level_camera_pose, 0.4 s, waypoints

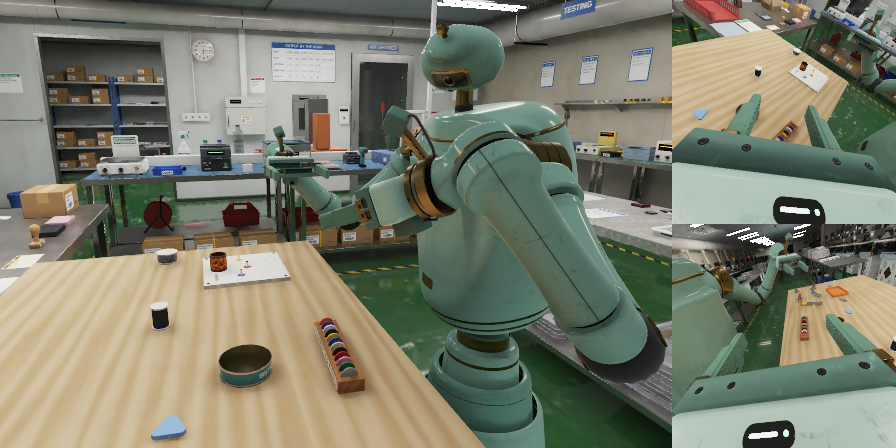R -80 145 1023, 37 7 -93, -93 -1 -37, 110. L 15 134 574, -67 37 64, 67 -7 74, 62. Camera 396, 0 25 97, 100 0 0
R480536506537507407407499463110 L504534394433537564567493574062

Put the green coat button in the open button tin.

L503554395455553572585499553049
